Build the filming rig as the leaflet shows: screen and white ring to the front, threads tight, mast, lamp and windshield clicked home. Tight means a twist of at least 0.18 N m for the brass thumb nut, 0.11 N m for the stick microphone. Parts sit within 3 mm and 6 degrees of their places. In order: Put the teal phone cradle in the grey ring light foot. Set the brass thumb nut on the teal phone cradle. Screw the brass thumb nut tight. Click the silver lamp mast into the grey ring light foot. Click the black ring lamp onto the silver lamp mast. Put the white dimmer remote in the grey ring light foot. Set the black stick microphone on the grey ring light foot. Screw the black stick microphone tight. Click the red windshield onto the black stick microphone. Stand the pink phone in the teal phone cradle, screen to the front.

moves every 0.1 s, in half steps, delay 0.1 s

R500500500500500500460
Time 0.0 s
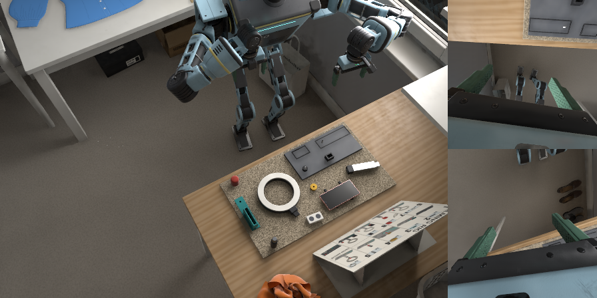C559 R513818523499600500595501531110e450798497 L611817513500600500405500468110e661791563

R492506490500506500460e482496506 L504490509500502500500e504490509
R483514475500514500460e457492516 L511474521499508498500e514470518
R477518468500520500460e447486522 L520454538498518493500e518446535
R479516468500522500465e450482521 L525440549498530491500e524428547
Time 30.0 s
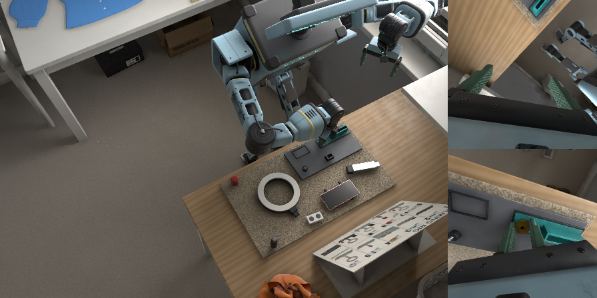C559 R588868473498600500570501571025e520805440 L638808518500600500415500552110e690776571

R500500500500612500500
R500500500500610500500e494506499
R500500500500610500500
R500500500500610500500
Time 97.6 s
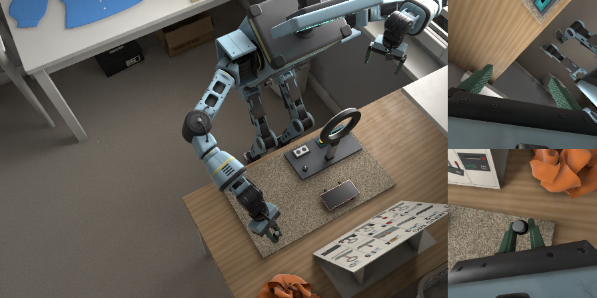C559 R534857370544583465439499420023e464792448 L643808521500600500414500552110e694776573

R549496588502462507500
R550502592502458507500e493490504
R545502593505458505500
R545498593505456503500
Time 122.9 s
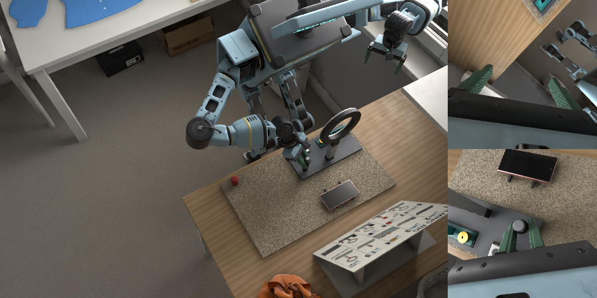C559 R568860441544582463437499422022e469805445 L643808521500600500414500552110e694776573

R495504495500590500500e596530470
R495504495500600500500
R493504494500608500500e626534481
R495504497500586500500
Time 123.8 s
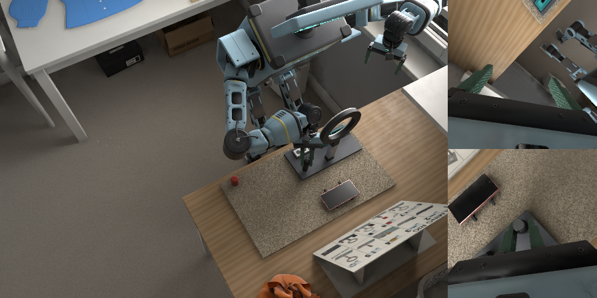C559 R567860440496581441400499504022e499814440 L643808521500600500414500552110e694776573

hold
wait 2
R500500500500500500514
R500500500500500500512
hold
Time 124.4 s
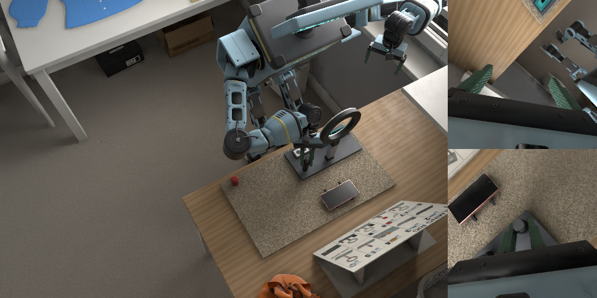C559 R567860440496581441400499504035e499814440 L643808521500600500414500552110e694776573

hold
R500502500500482500500
R502502499502438500500
R502502499502404500500
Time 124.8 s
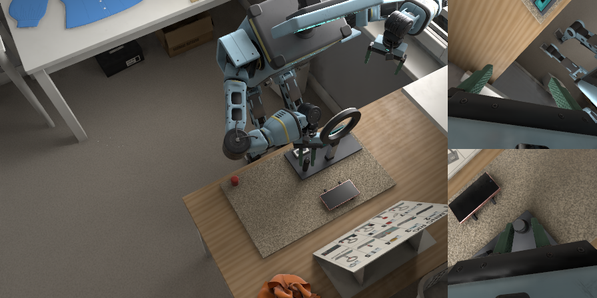C559 R567860440503581441400498492035e493812440 L643809521500600500414500552110e694776573

R504500501500396500500e374462521
R505500505500398500500
R505498505500412498500e412464530
R503498503500426498500
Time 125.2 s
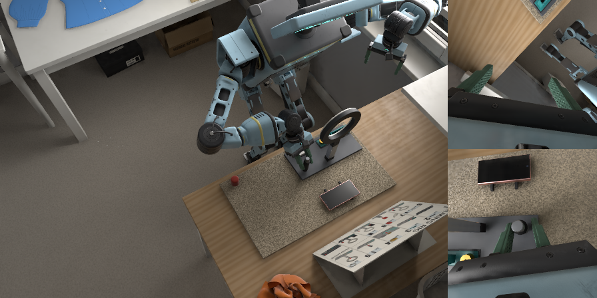C559 R568861441541582460433498426035e469804445 L643808521500600500414500552110e694776573

R501498502500430500500e458470519
R501500504502434500500
R501498502502440499500
R501500502500442500500
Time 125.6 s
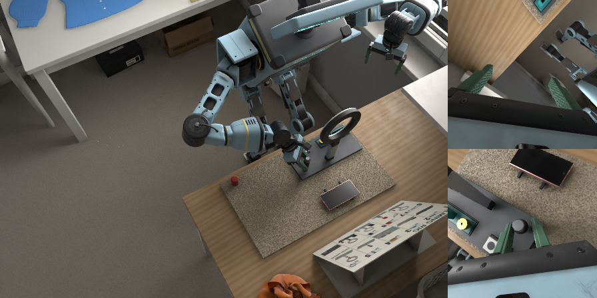C559 R568861442555582487478499403035e462799448 L643808521500600500414500552110e694776573

R500498502500442500500
R501500504500442500500
R501500502500440500500
R499500504500440500500e521526491
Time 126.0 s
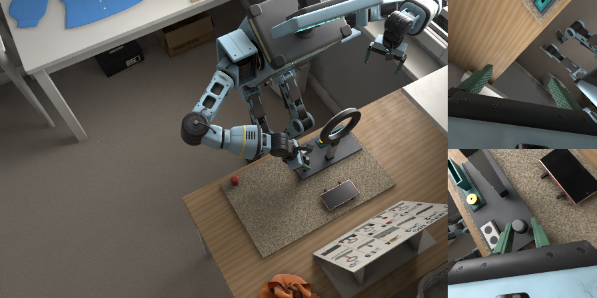C559 R568860442556582512521500402035e464799447 L643808521500600500414500552110e694776573

R499500504500438500500e527544490
R497502505500424500500e547552485
R497500505500408500466
R497500503502426500500
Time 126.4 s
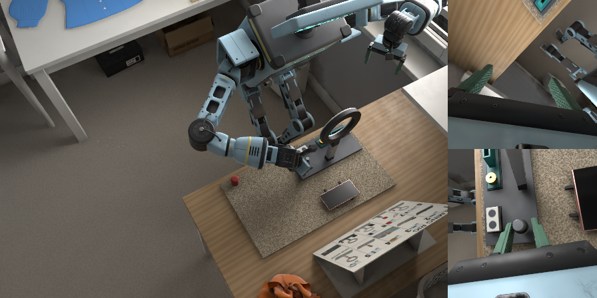C559 R568860443541582539569500427035e475808444 L643808521500600500414500552110e694776573

R500500500500466500500
R498500500500492500500
hold
R500502500500528502500
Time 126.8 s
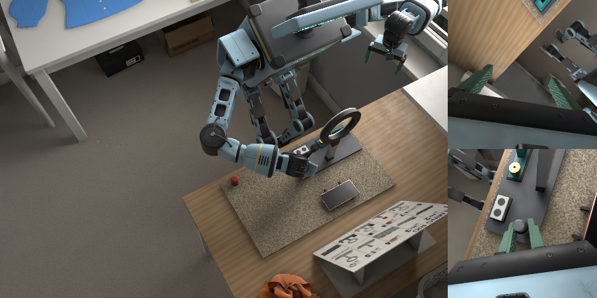C559 R568860443531582549584501446023e479809442 L643808521500600500414500552110e694776573

R503502497500570502500
R503502497500588502500e431464522
R501502496500580502500e446450518
R501502496500568502500
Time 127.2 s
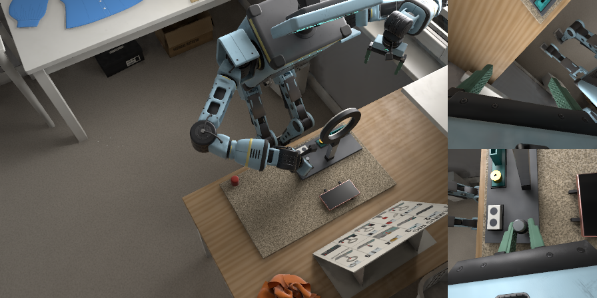C559 R568860443550582528549500413023e466803447 L643808521500600500414500552110e694776573

R501502496500564500500
R501500496500562500500
R501502496502558500500
R499502498502558500500e500498500
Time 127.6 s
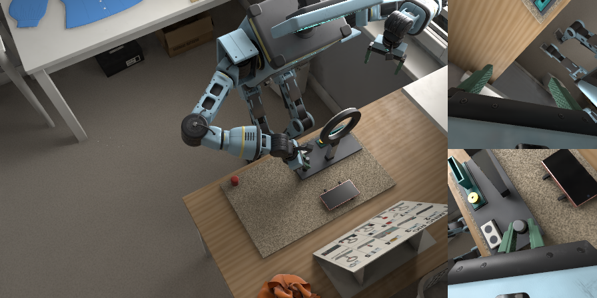C559 R568860442557582500502499400023e462801449 L643808521500600500414500552110e694776573

R499502498502558500500
R499502498502562500500
R499502496502566500500
R497502495502570500500
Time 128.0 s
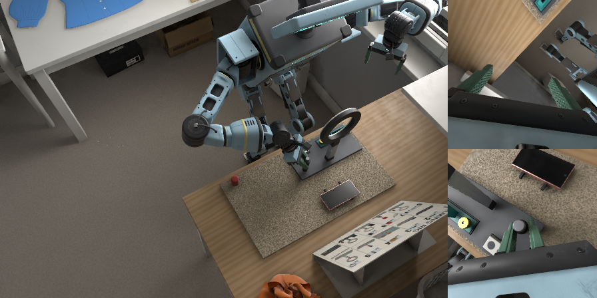C559 R568860441551582474457498410023e465804447 L643808521500600500414500552110e694776573

R497502495500578498500e566522475
R495502495502590499500
R495504495502600499500
R493504496500608498500e624534478
